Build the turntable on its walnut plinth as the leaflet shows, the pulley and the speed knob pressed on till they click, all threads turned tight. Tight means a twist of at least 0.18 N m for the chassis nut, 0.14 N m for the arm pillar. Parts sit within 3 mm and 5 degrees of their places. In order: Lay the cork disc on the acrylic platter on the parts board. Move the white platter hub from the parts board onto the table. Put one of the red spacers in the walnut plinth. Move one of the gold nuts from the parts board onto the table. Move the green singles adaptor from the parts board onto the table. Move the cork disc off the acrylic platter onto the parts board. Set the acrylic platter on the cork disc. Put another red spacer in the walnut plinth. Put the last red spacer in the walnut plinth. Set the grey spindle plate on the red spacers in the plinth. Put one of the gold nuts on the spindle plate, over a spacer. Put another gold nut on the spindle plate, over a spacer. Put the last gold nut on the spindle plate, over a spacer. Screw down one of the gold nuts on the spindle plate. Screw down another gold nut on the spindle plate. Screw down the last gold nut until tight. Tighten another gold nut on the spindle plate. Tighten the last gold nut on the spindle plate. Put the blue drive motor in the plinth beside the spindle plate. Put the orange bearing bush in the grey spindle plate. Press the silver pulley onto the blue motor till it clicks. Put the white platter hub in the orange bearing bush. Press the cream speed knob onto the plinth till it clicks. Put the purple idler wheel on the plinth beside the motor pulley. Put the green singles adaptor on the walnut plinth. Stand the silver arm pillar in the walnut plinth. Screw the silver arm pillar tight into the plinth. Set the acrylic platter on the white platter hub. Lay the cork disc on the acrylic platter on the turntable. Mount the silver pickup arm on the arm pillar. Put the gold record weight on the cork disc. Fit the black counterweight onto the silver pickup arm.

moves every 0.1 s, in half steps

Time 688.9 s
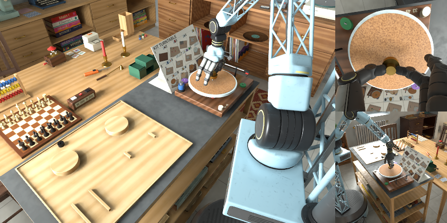C542 R562684532500600499424500435019t500477657i530595676m500519660r470595676e592534456

R499506498
R499510498
R499512498
hold
R502502499
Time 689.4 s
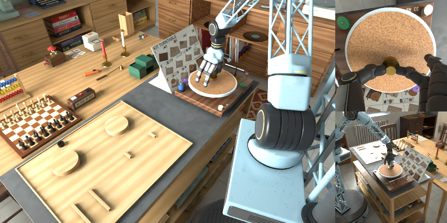C542 R562687532500600499424500435019t500477657i530595676m500519660r470595676e592536457

hold
hold
hold
hold
R499506498
R499512498
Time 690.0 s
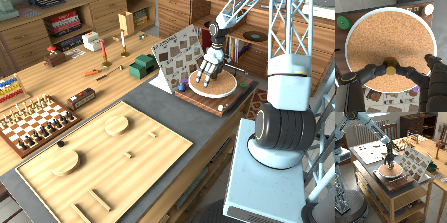C542 R562688532500600500424500435019t500477657i530595676m500519660r470595676e592536458

R500510500
hold
hold
hold
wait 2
R500500500t500507497m500488495
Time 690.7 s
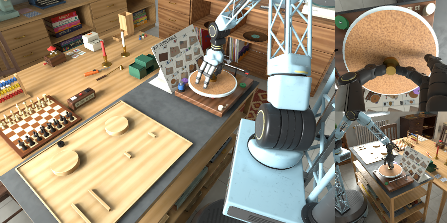C542 R562689532500600500424500435019t500477657i530595676m500519660r470595676e592537458

Rt500501500m500499500
R499498498t500499500m500500499
Rm500500499
Rt500499499m500500499
hold
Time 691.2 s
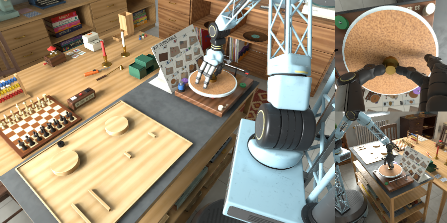C542 R562689532500600500424500435023t500474658i530595676m500521660r470595676e592537458

Rt500496499i500502499m500505500r500502499
Rt500491500i500514493m500510500r500516492
Rt500488502i500520489m500510500r500520488
Rt500494500i500519488r500520487
Rt500499500i500515489r500511491
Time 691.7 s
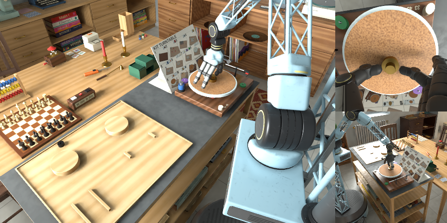C542 R562689532500600500424500435043t500465658i530613666m500531660r470612667e592537458

Ri500510492r500510492
R489478493i500507494r500509492
R468440485r500509492
R436432467i500502498r500505496
R402464450500502500500r500505496
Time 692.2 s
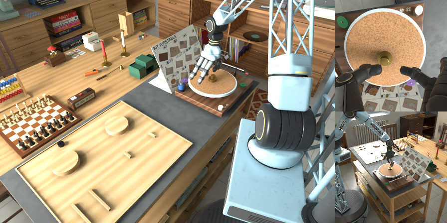C542 R555680529500600500424500435042t500466658i530624657m500532660r470622660e589531452

R383502442498502501500
R377516441
R378514438498500501500
R378514438498502501500e443504499
R378516438e442508500
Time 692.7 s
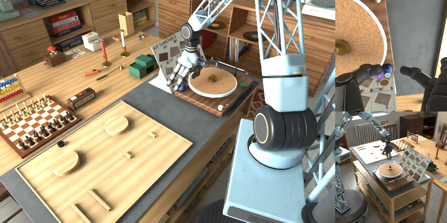C542 R524682513500600499423499436042t500466658i530624657m500532660r470623658e572530450

R381518439e436508499
R379516437500500503500e432510498
R378516438498502504500e431512496
R379516440
R381516439
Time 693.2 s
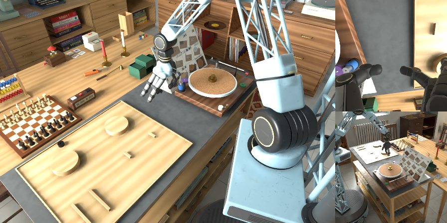C542 R495686498499600498422498438042t500466658i530624657m500532660r470623658e553533449

R381516439498500501500
R381516439
R379516440500502503500
R378516438
R379516437
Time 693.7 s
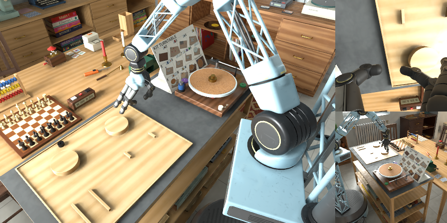C542 R463691482498600498421497439042t500466658i530624657m500532660r470623658e532539446

R381518439500500503500
R381516439500502503500
R381516439
R381516439500502503500
R381516439
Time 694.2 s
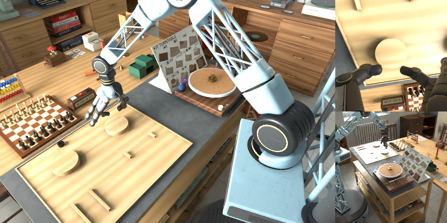C542 R427696464497600497420496440042t500466658i530624657m500532660r470623658e511550440

R382516440
R381516439500500503500
R381516439498502504500
R379516440
R380518442
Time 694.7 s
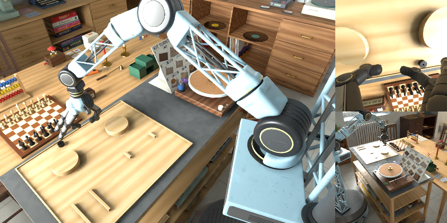C542 R395700448496600496420495441042t500466658i530624657m500532660r470623658e491566431

R382518440
R401520448500502503500
R432524465
R456528479
R462528484
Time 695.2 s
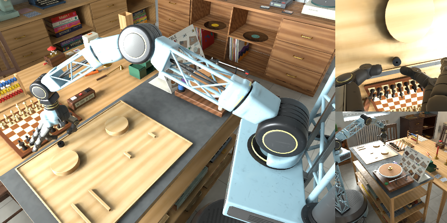C542 R372706437496600496419494442042t500466658i530624657m500532660r470623658e477584422

R470522485
R487512493
hold
R501498502
hold
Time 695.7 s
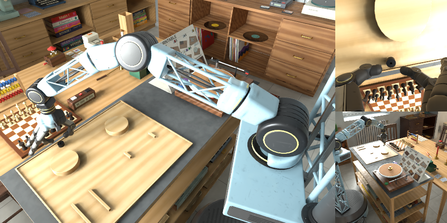C542 R368709435495600496419494442042t500466658i530624657m500532660r470623658e474589421

R500508500t500501500
R500524500t500503499i500499501m500496499r500501499
R497538500t500502500i500501500m500499500r500502498
R497542500t500502500m500498500r500502498
R500530500t500504499i500496504m500494498r500499500
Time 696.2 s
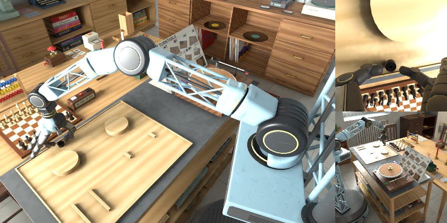C542 R368716435495600496419494442039t500468658i530625656m500530660r470623659e473594421

Rt500501500i500499501m500499500r500502498
R500500500r500505496
Ri500502498r500505496
hold
Rt500503500m500497500r500501499
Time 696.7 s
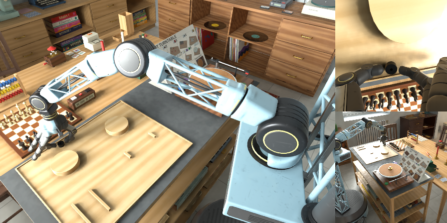C542 R368717435495600496419494441036t500469658i530623659m500529660r470624658e472595421

Rt500505500i500502498m500496500
Rt500505500m500495500
Rt500504500m500496500
Rm500496500
Rt500502500m500501500
Rt500502498i500501499m500493497r500499500
